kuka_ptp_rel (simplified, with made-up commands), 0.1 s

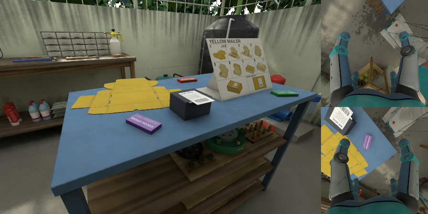R joints 94 43 -52 80 96 -114 -30, 492 -162 355, 0 0 -100, 0 100 0, 126, tips 0 -73 123, 72 0 123, 0 72 123, -72 0 123. L joints 84 58 -54 109 -78 106 -20, 417 210 293, 0 0 -100, 0 -100 0, 126, tips 0 73 123, 73 0 123, 0 -73 123, -73 0 123. Torso joints 466. Base. Head -28 26. Camera 158 -43 270, 79 -42 -44, -47 -88 0

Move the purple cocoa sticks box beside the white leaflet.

R: PTP_REL {A1 0.05, A2 1.04, A3 -4.36, A4 1.00, A5 0.93, A6 4.18, A7 0.91}
L: PTP_REL {A1 -0.09, A2 0.12, A3 0.04, A4 0.11, A5 0.00, A6 -0.05, A7 -0.04}
